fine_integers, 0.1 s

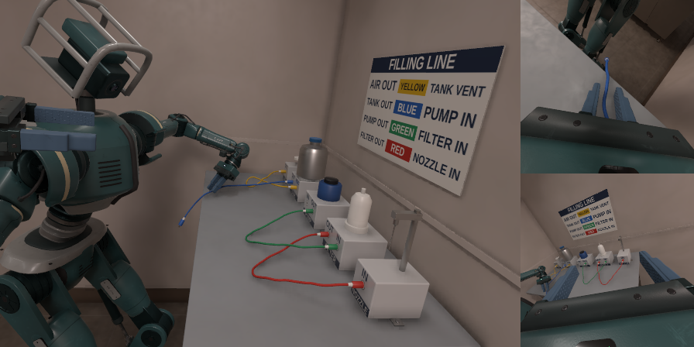R 300 -363 405, 80 60 -7, 59 -80 -8, 110. L 233 474 30, -44 -52 -74, -75 66 -1, 26. Base. Camera 600 -752 495, -13 95 -29, 98 17 10
30049,-36347,40466,-19209,-5563,-17434,11000,23326,47376,2982,10060,-22198,4036,2636,0,0,0

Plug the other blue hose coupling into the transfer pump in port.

30033,-36343,40473,-19207,-5565,-17437,11000,23134,46892,1588,9807,-22295,3931,2636,2,1,0
